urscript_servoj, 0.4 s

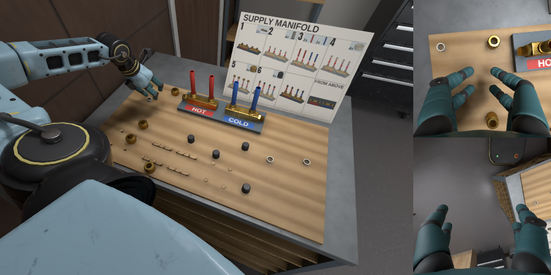R joints 149 54 -128 91 -58 102 120, 447 -320 360, 0 0 -100, 0 100 0, 112, tips 19 -66 131, 19 66 131, -19 66 131, -19 -66 131. L joints 73 109 -91 101 -90 50 -81, 384 591 82, 39 8 -92, 26 -96 2, 27, tips 18 22 131, 19 -22 131, -19 -22 131, -19 21 131. Torso joints 728. Base. Head 44 53. Camera 106 52 560, 44 42 -80, 69 -72 0
servoj([2.6009, 0.9382, -2.2369, 1.5913, -1.0206, 1.7880, 2.0861]) # right
rq_move(0) # right
set_thumb([0.019, -0.066, 0.131]) # right
set_index([0.019, 0.066, 0.131]) # right
set_middle([-0.019, 0.066, 0.131]) # right
set_ring([-0.019, -0.066, 0.131]) # right
servoj([1.2806, 1.8942, -1.5811, 1.7680, -1.5795, 0.8663, -1.4104]) # left
rq_move(193) # left
set_thumb([0.018, 0.022, 0.131]) # left
set_index([0.019, -0.022, 0.131]) # left
set_middle([-0.019, -0.022, 0.131]) # left
set_ring([-0.019, 0.021, 0.131]) # left
set_torso([0.728])
set_base([0.000, 0.000, 0.0000])
set_head([0.7631, 0.9217])

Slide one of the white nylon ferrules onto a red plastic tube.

servoj([1.2512, 1.6351, -1.4864, 1.3998, -1.5004, 1.3011, -1.4281]) # left
rq_move(192) # left
set_index([0.019, -0.023, 0.131]) # left
set_ring([-0.019, 0.022, 0.131]) # left
set_base([0.000, 0.000, -0.0001])
